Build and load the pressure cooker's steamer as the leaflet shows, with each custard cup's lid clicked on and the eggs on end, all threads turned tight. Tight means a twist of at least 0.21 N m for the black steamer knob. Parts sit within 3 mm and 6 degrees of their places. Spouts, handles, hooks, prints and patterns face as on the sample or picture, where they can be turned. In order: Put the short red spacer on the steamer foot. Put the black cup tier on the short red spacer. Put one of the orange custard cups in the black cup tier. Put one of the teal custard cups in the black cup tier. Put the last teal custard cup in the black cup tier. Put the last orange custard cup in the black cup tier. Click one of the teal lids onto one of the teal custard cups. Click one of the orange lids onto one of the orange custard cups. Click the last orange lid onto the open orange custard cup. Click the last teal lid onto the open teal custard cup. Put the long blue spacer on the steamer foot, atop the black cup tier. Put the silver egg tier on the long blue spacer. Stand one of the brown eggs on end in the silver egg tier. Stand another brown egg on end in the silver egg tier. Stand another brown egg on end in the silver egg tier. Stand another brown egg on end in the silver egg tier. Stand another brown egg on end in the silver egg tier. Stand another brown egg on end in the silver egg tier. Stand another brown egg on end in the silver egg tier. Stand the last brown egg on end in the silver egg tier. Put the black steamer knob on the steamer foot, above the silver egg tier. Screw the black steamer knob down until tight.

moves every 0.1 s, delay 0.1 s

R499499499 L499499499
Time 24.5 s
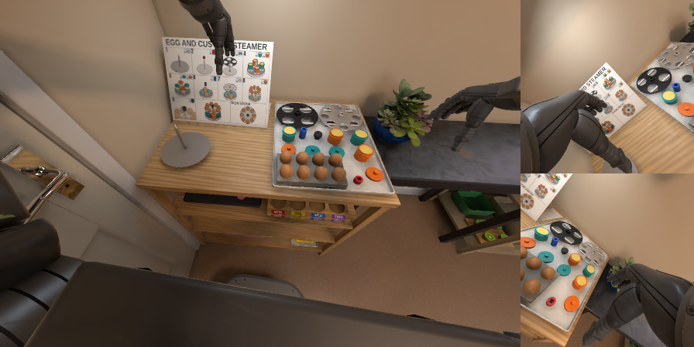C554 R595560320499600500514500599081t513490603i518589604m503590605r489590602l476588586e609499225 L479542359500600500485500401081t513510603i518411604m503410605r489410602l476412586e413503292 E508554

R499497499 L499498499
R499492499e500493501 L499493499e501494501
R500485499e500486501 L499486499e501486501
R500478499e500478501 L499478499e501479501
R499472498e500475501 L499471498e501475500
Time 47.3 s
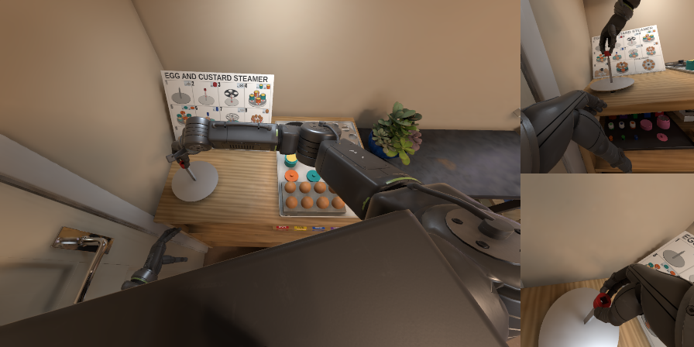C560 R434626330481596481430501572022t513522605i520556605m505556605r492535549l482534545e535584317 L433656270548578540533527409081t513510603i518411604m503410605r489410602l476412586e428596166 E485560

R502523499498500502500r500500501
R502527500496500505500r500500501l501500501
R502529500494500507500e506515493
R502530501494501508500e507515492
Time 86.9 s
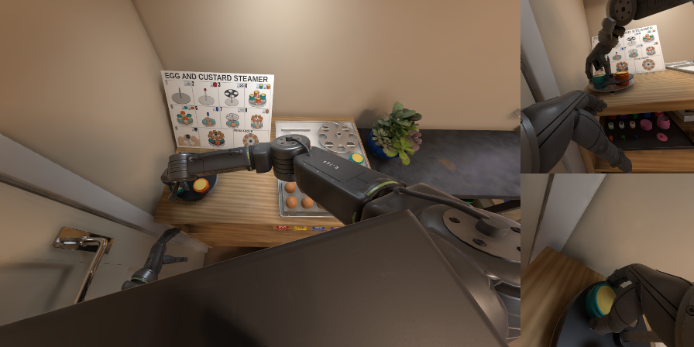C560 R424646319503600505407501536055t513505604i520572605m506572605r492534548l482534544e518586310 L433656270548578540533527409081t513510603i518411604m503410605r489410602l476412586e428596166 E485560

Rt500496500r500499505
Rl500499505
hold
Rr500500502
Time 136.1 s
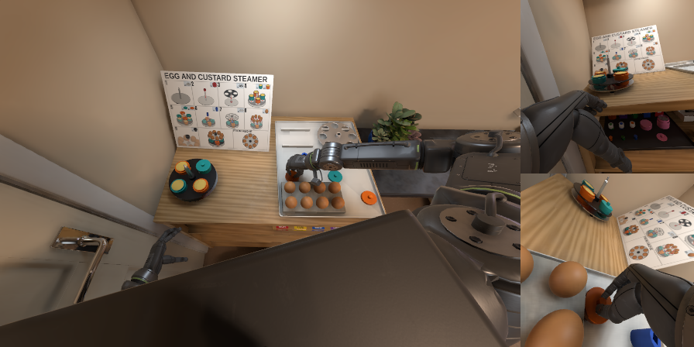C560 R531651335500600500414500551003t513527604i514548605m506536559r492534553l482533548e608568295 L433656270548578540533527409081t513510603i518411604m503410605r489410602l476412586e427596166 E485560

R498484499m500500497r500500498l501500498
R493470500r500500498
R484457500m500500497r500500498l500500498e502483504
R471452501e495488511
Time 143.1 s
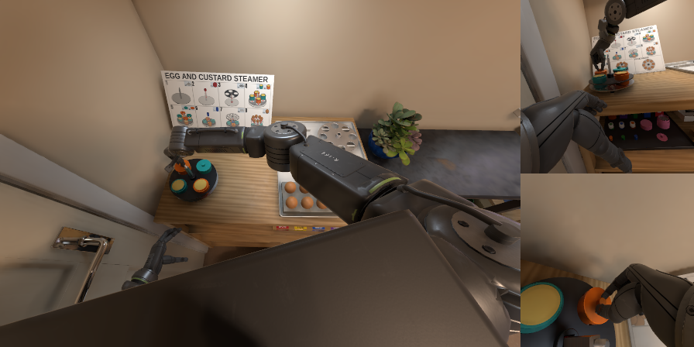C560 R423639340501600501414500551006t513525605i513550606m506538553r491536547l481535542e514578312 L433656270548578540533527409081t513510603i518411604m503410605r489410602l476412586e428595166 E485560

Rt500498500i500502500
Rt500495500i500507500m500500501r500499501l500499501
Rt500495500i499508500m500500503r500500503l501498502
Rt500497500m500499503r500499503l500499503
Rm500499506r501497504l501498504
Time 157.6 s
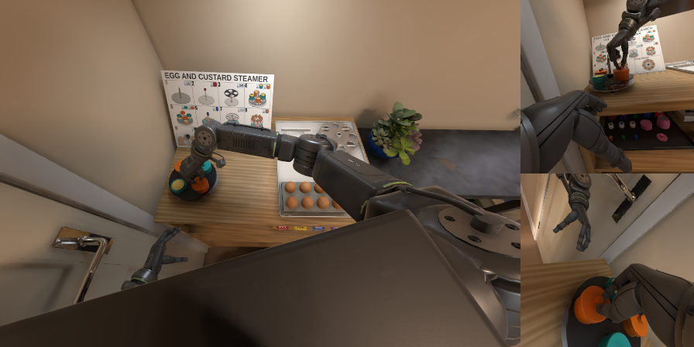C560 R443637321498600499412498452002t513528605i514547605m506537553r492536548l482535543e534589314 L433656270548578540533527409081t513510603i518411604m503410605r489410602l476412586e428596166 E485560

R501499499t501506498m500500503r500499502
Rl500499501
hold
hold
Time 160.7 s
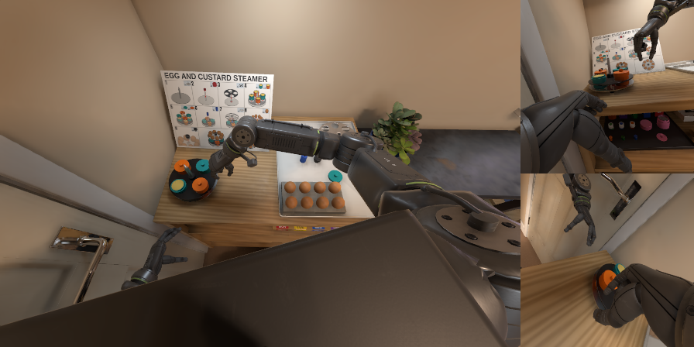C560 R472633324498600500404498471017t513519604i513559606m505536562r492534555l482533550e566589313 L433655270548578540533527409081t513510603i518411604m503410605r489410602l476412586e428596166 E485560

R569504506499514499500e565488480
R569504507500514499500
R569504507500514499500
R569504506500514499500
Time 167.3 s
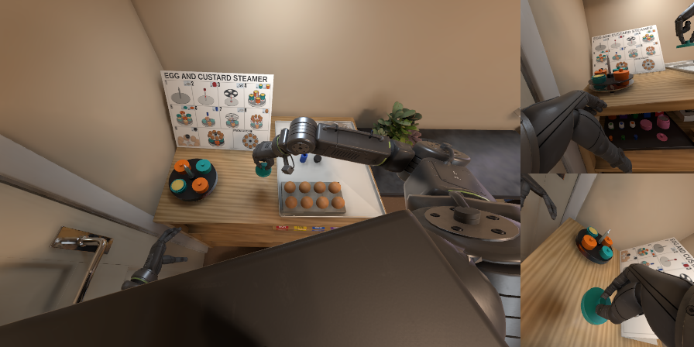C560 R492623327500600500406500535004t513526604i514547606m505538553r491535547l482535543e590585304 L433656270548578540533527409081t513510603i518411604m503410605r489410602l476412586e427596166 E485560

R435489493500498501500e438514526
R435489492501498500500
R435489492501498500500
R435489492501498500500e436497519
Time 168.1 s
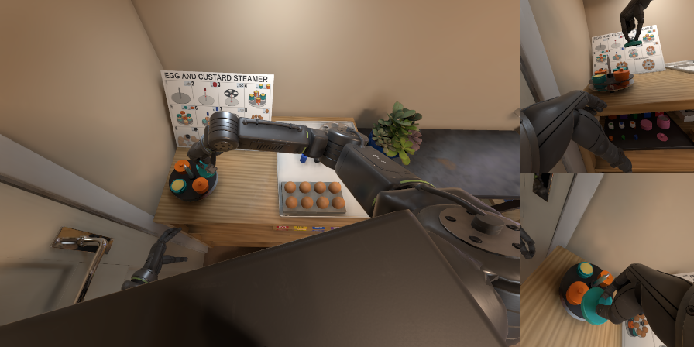C560 R449617322501600500405501531004t513526604i514547606m505538553r491535547l482535543e545586317 L433656270548578540533527409081t513510603i518411604m503410605r489410602l476412586e428596166 E485560

R437499493501498501500e440484499
R443508494501498501500
R453517494
R468523496e470500489
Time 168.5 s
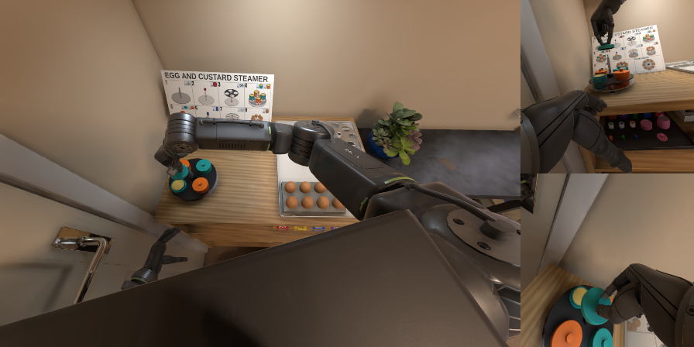C560 R427619320501600500404501528004t513526604i514547606m505538553r491535547l482535543e526582316 L433656270548578541533527409081t513510603i518411604m503410605r489410602l476412586e428595166 E485560

R482524497e483497494
R493519500e493495499
R499513500e498496501
Re500497502
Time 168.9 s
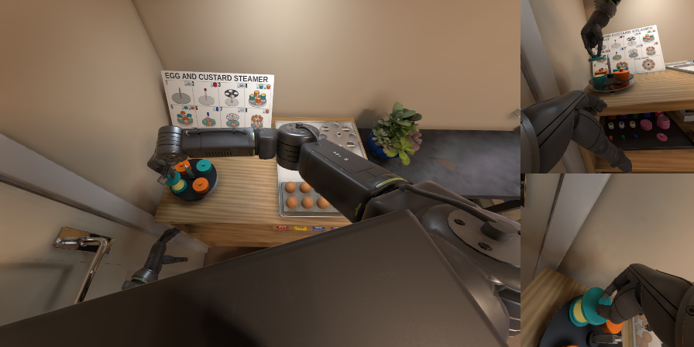C560 R424626319500600501404500528004t513526604i514547606m505538553r491535547l482535543e521581314 L433656270548578540533527409081t513510603i518411604m503410605r489410602l476412586e428596166 E485560

hold
hold
R501500500
hold
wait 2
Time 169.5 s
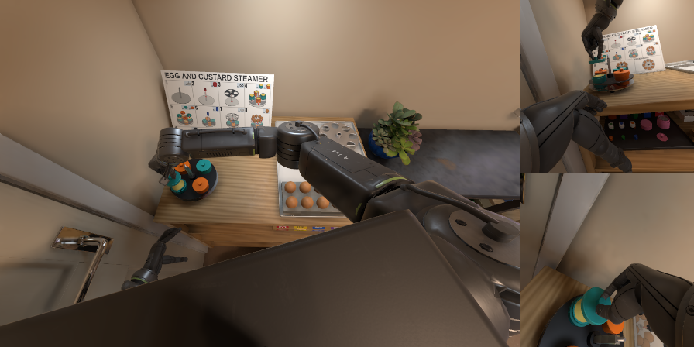C560 R423626319500600500404500528004t513526604i514547606m505538553r491535547l482535543e521580315 L433656270548578540533527409081t513510603i518411604m503410605r489410602l476412586e428596166 E485560

hold
R503499499
hold
R503499499
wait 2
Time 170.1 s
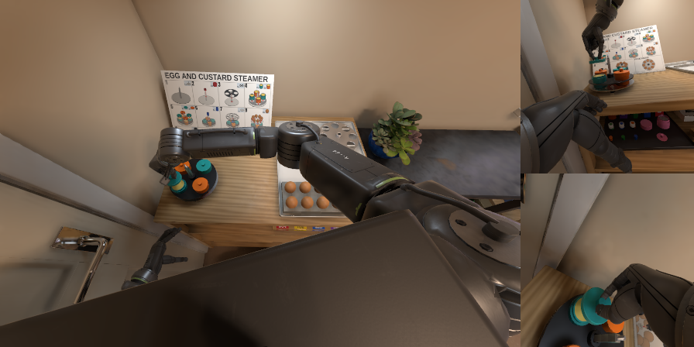C560 R424626319500600500404500528004t513526604i514547606m505538553r491535547l482535543e522580315 L433656270548578540533527409081t513510603i518411604m503410605r489410602l476412586e428596166 E485560

Rt503513496i502488496r500501500
hold
R501504499
R501513498
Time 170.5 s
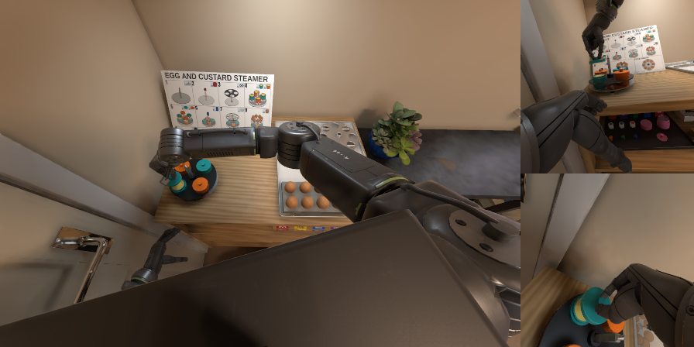C560 R424627319500600500404500528003t514526604i515548606m505538553r491536547l482535543e522580315 L433656270548578540533527409081t513510603i518411604m503410605r489410602l476412586e428596166 E485560

R501521498501500500500
R501524498
R501523498502500500500
R501519498
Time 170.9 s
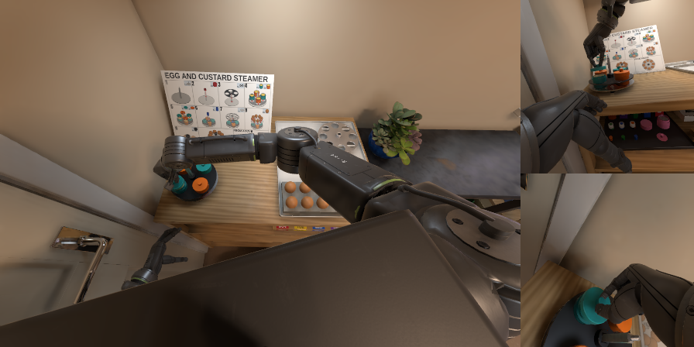C560 R424635319500600501404500528003t514526604i515548606m505538553r491536547l482535543e521584313 L433656270548578540533527409081t513510603i518411604m503410605r489410602l476412586e428596166 E485560

R501517499
R501515499
R501514500
R502517500t500513497i501487495
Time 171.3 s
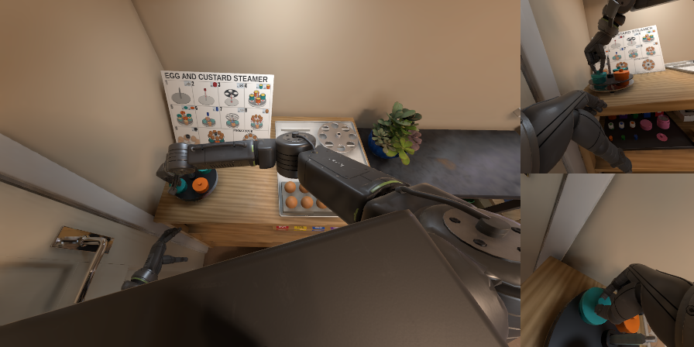C560 R423638319499600503404498528005t514523605i515545605m505538553r491536547l482535543e520586312 L433656270548578541533527410081t513510603i518411604m503410605r489410602l476412586e427596167 E485560

R502518501
hold
hold
hold
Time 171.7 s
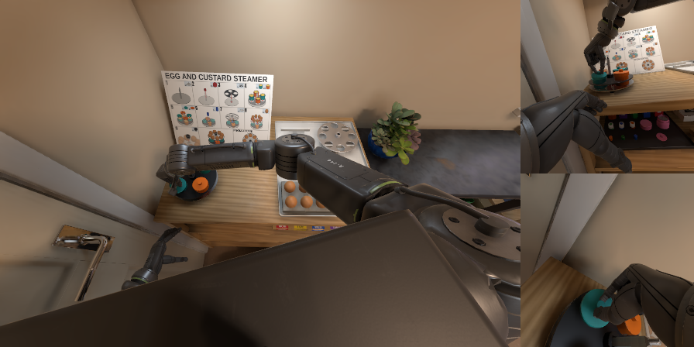C560 R422639319499600503404498528006t513521606i515541604m505538553r491536547l482535543e520586312 L433656271548578541533527410081t513510603i518411604m503410605r489410602l476412586e427596167 E485560

R504513502
R504508502
R504503502
R503499502
R503496502
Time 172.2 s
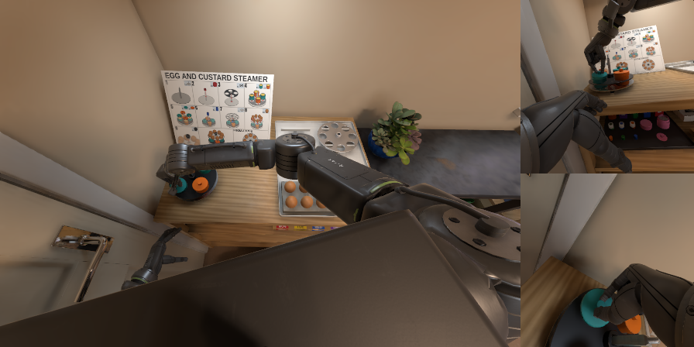C560 R423638319500600502404499528006t513522606i515542604m505538553r491536547l482535543e521586312 L433656270548578541533527410081t513510603i518411604m503410605r489410602l476412586e428596166 E485560

R502494502
hold
Rt501514496
hold
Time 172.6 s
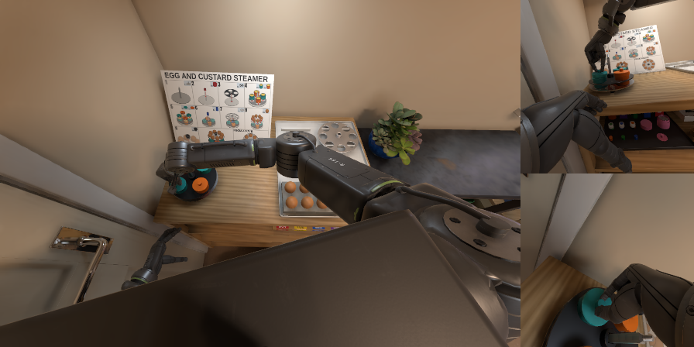C560 R424637319500600502404500528005t512524605i514545605m505538553r491536547l482535543e521585311 L433655270548578540533527409081t513510603i518411604m503410605r489410602l476412586e428595166 E485560

R501498499
hold
hold
R502491499
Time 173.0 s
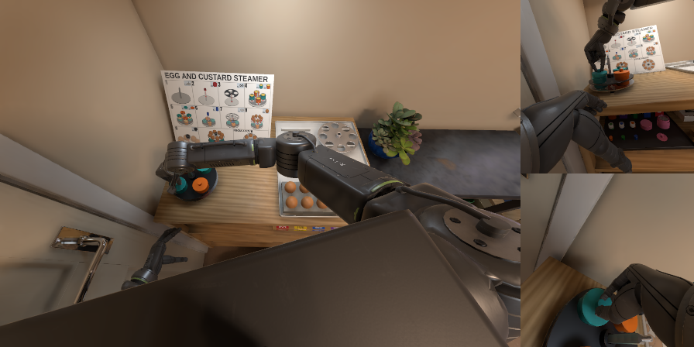C560 R424637319500600502404500528005t512524605i514545605m505538553r491536547l482535543e521585312 L433656270548578540533527409081t513510603i518411604m503410605r489410602l476412586e428595166 E485560

R501483499
R501477499e500488507
R501478499
R502482500t503512497i502488495
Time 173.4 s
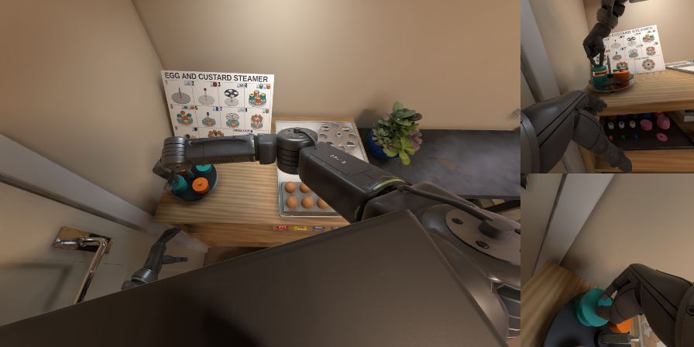C560 R424630319500600502404500528005t512524605i514545605m505538553r491536547l482535543e521582314 L433655270548578541533527409081t513510603i518411604m503410605r489410602l476412586e428595166 E485560

R501488500
R501493500
R501496499
hold
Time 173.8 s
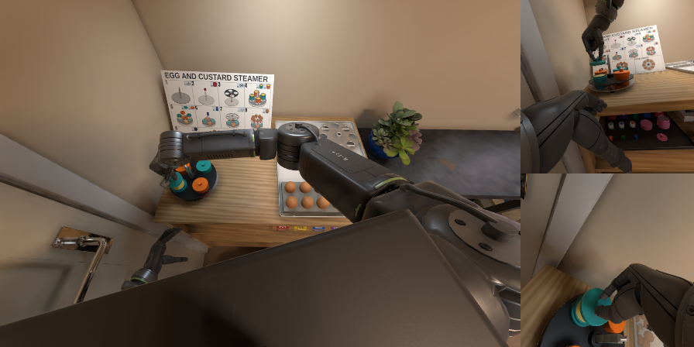C560 R424627319500600502404500528005t513524605i515545605m505538553r491536547l482535543e521581314 L433655270548578540533527409081t513510603i518411604m503410605r489410602l476412586e428595166 E485560

hold
hold
R500508501497500499500
R499516502495500499500
R498522504493500499500
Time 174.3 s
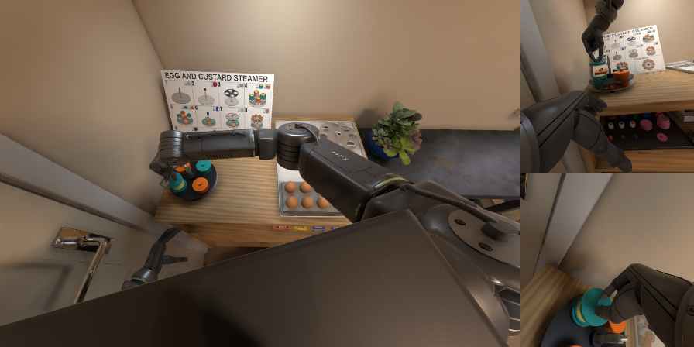C560 R423630319501600499404501528005t513524605i515545605m505538553r491536547l482535543e521581314 L433655270548578540533527409081t513510603i518411604m503410605r489410602l476412586e428595166 E485560

R498523504493500499500
R499521502495500499500
R501518501
R502516500
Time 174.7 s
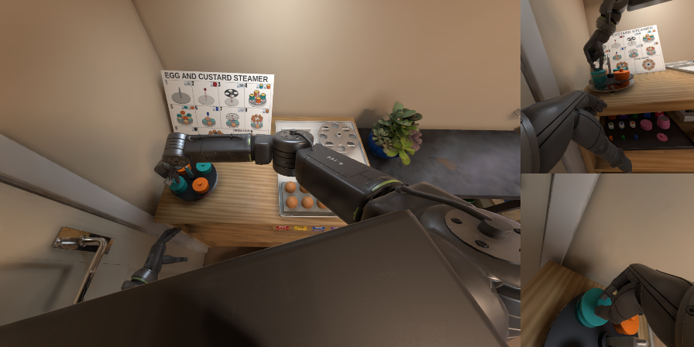C560 R423637320502600493404504528005t513524605i515545605m505538553r491536547l482535543e519584311 L433656270548578540533527409081t513510603i518411604m503410605r489410602l476412586e428595166 E485560

R501515499i501487494
R501512499
R502513499
R502513500t502515496i502490496
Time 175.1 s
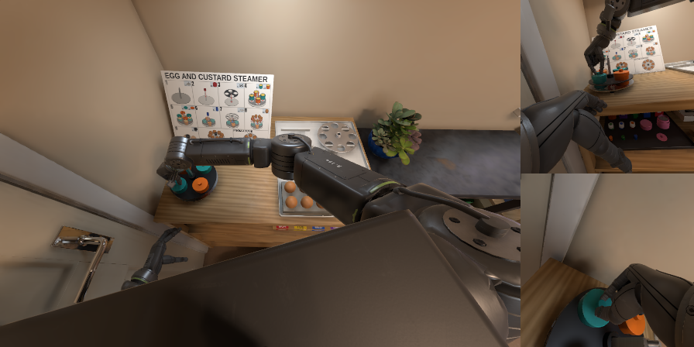C560 R422640321502600493404504528005t512523605i514543605m505538553r491536547l482535543e517586311 L433656270548578541533527410081t513510603i518411604m503410605r489410602l476412586e427596166 E485560

hold
hold
R502512500
R502507500
R502502500
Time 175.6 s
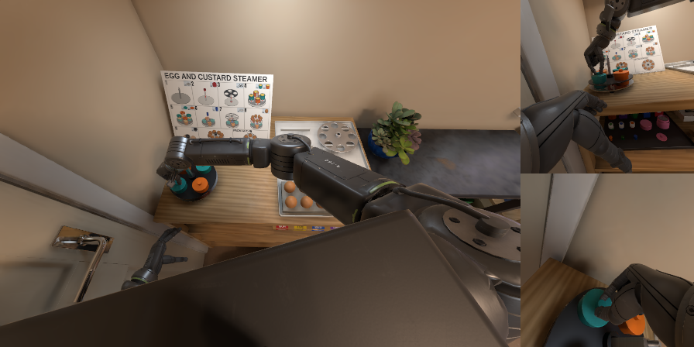C560 R422639321502600493404504528005t512523605i514544605m505538553r491536547l482535543e517585311 L433656270548578541533527410081t513510603i518411604m503410605r489410602l476412586e427596166 E485560

R502498500
R502494499
R502492499
R502491499
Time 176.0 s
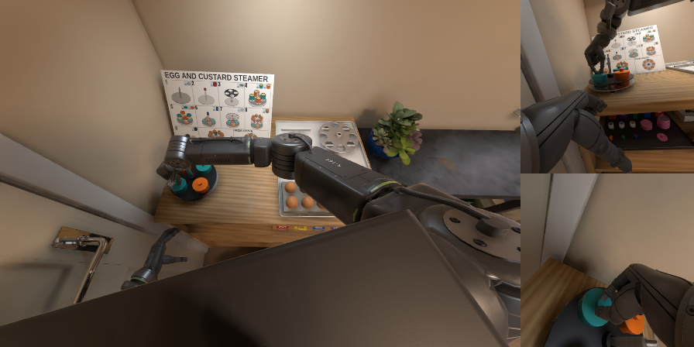C560 R423638320503600493404504528005t512524605i515545605m505538553r491536547l482535543e519585310 L433655270548578540533526409081t513510603i518411604m503410605r489410602l476412586e428595165 E485560

hold
hold
hold
hold
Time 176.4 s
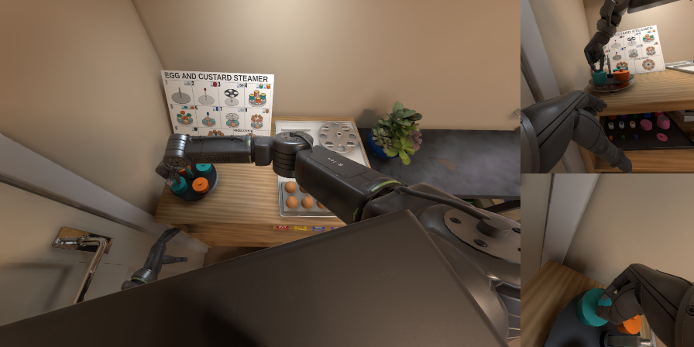C560 R423637320502600493404504528005t512524605i515545605m505538553r491536547l482535543e519585311 L433655270548578540533527409081t513510603i518411604m503410605r489410602l476412586e428595166 E485560

R500502499
R500505499
R501506498
R501504498t502510497i501491496
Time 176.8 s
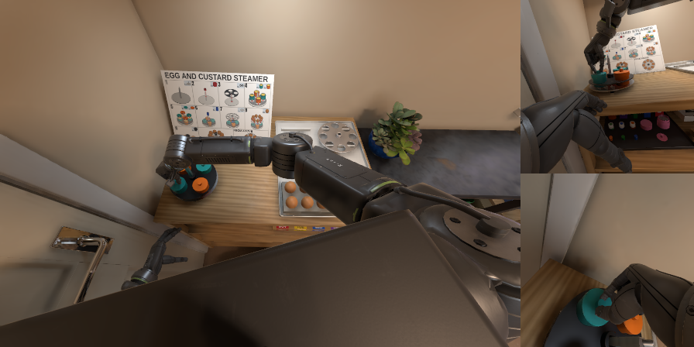C560 R423639320502600493404504528005t512524605i515545605m505538553r491536547l482535543e518585310 L433655270548578540533527409081t513510603i518411604m503410605r489410602l476412586e428595166 E485560

Rt500504499i500497499
R501501499t500499500i500501500
Rt500499500e499497501
Rt500498500i500502500
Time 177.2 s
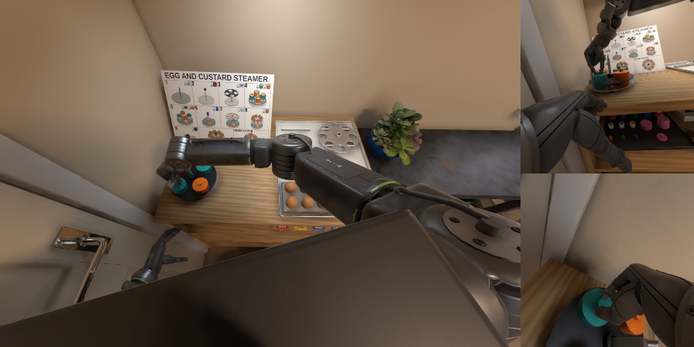C560 R423639320502600493404504528007t511522605i514546605m505538553r491536547l482535543e518585310 L433655270548578540533527409081t513510603i518411604m503410605r489410602l476412586e428595166 E485560

Rt500498500i500502500
Rt500495500i499508500m500500501r500499501l500499501
Rt501491500i499517500m500500503r500499504l500500502
Rt501494499i498520499m500499503r500499503l500499503
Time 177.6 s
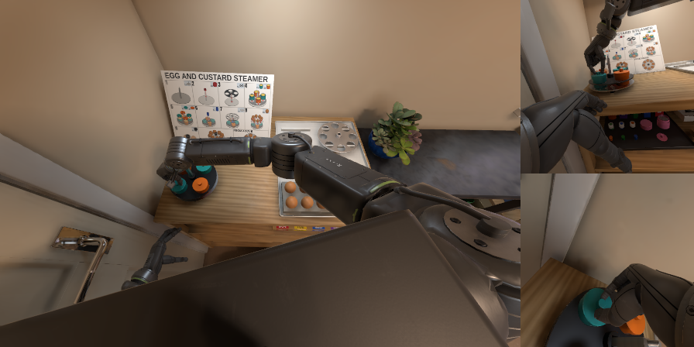C560 R423639320502600493404504528018t512516605i514555605m505537555r492535550l482535545e518585311 L433656270548578541533527409081t513510603i518411604m503410605r489410602l476412586e428596166 E485560

Rt501497500i498519499m500499506r500499505
Ri499513499m500499506r500499504l501498504
Rt500502500i499503500m500500505r500499504
Ri500494501r500500502
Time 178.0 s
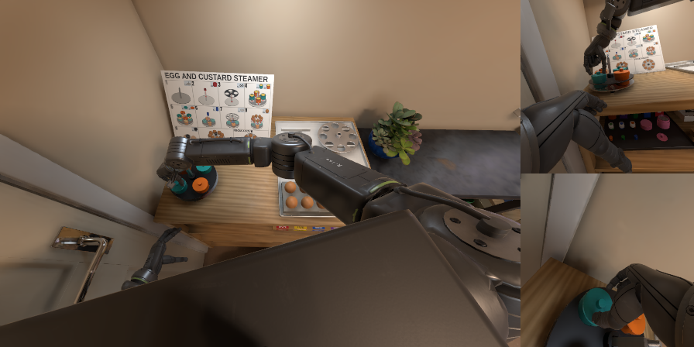C560 R423640320502600493404504528025t512515605i512570604m505536561r492534555l482533549e518585310 L433656270548578540533527409081t513510603i518411604m503410605r489410602l476412586e428596166 E485560

Rt500502500i500492502l500500502
Rr500500501l500500501
hold
hold
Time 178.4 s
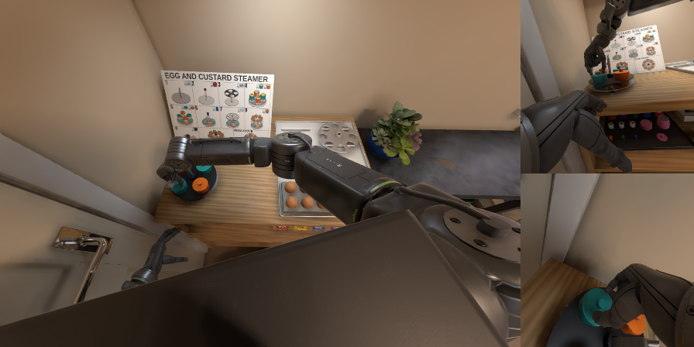C560 R423639320502600493404504528021t512517605i512564606m505537562r492534556l482533550e518585311 L433656270548578540533527409081t513510603i518411604m503410605r489410602l476412586e428596166 E485560

Ri501497499
R501498499
R501490499
R503479500
R511467502i499501500e512478517
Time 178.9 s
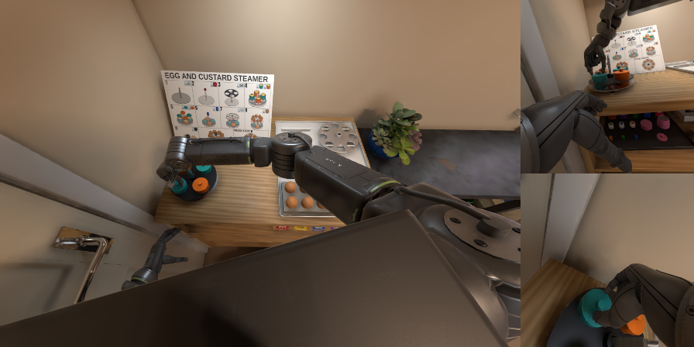C560 R423637320502600493404504528020t512517605i513561605m505537562r492534556l482533550e519584311 L433656270548578540533527409081t513510603i518411604m503410605r489410602l476412586e428596166 E485560

R520459505e521474522
R531461508e530476523
R536468509e535483519
R534478508
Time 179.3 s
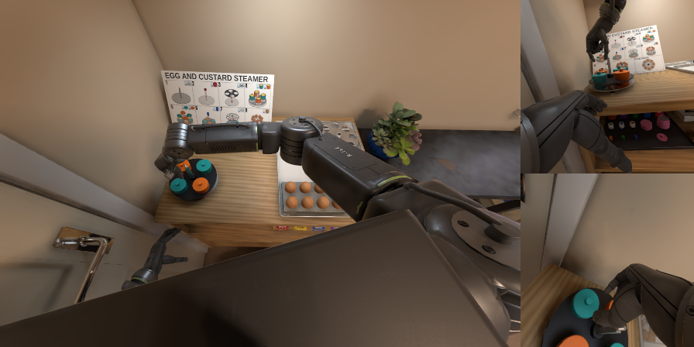C560 R431624322502600493404504528020t512517605i512562605m505537562r492534556l482533550e528576319 L433656270548578540533527409081t513510603i518411604m503410605r489410602l476412586e428596166 E485560

R528485507
R520491505
R513494503
hold
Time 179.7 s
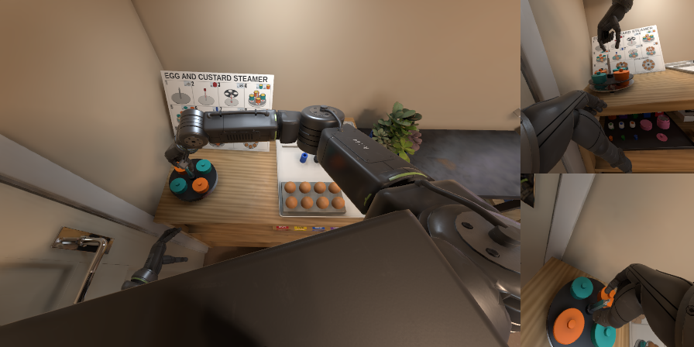C560 R439620325502600493404504528020t512517605i512562605m505537562r492534556l482533550e535574321 L433656270548578540533527409081t513510603i518411604m503410605r489410602l476412586e428596166 E485560

hold
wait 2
Rt500499500i500501501m500500501
Rt500494501i501508502m499501510
Rt500484501i503517501m499508527
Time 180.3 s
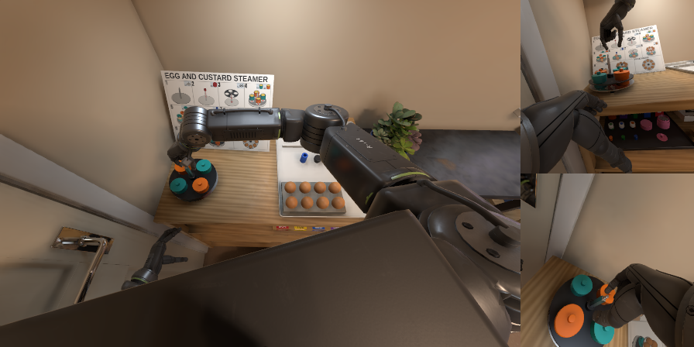C560 R439620325502600493404504528021t512516605i512563606m505536563r492534556l482533550e536574321 L433656270548578540533527409081t513510603i518411604m503410605r489410602l476412586e428596166 E485560

Rt500477499i506521499m499531539
Rt500480497i505517497m500549531
Ri504510498m501540514
Rm501525502
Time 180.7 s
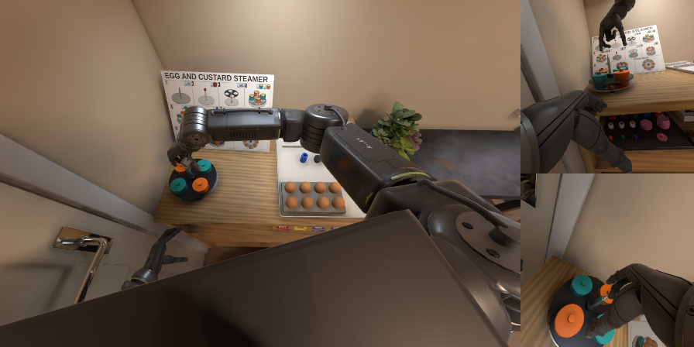C560 R439620325502600493404504528074t512493604i518586605m504574606r492534556l482533550e536574321 L433656270548578540533527409081t513510603i518411604m503410605r489410602l476412586e428596166 E485560

hold
Ri501500500
hold
hold
hold
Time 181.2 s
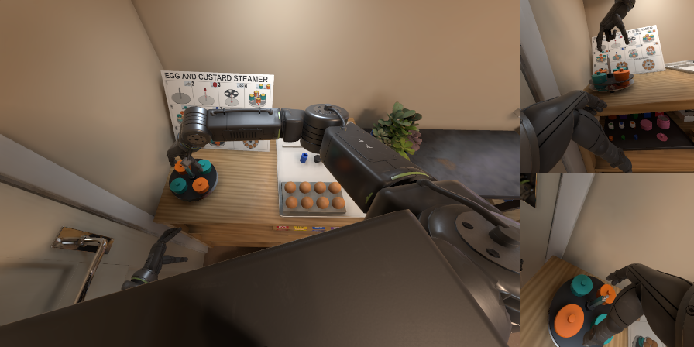C560 R439620325502600493404504528081t512490603i520589604m505589605r492534556l482533550e536574321 L433656270548578540533527409081t513510603i518411604m503410605r489410602l476412586e428596166 E485560

R502498500t500503501i500499500
R507492501500501500500t500504502i500497501m500499500
R514486503500502500500t501511502m500497500r500500499
R531489507500504500500t500505501m500498500r500501500
R547497512501506500500t500508500i500495500m500494500r500501500
